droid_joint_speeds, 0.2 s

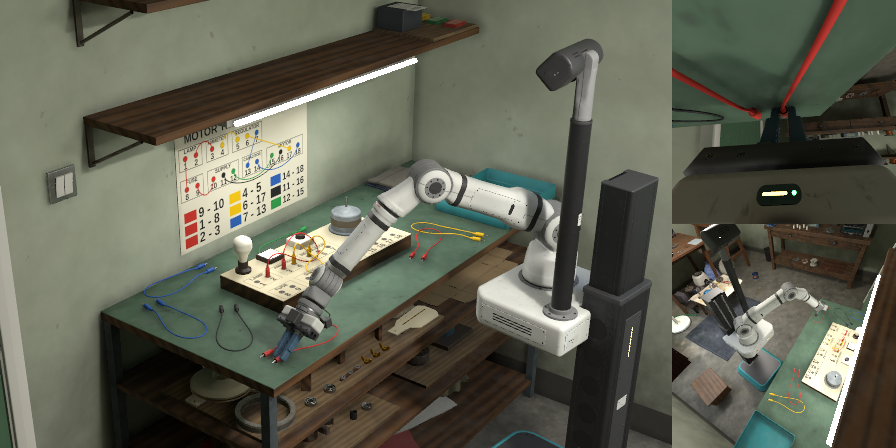R joints -60 61 78 97 25 59, 368 725 15, -5 76 -65, -100 -7 0, 11. Torso joints 522. Base. Camera -1267 2177 1337, 65 -65 -40, -71 -71 1

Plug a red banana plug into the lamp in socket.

[0.00, -0.02, 0.01, -0.03, 0.00, 0.03, 1.00, 0.000, 0.000, 0.000, 0.00]
